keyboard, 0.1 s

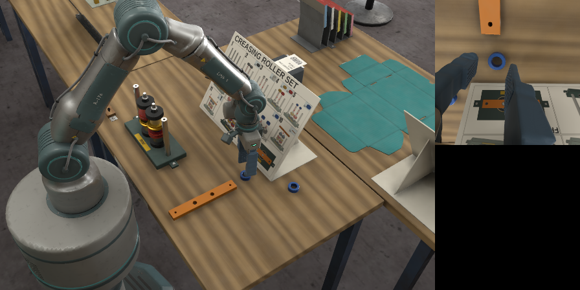R 80 1055 969, -2 100 0, -30 -1 95, 46. Base. Camera 1111, 0 71 70, 100 0 0

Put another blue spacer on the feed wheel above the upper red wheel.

-
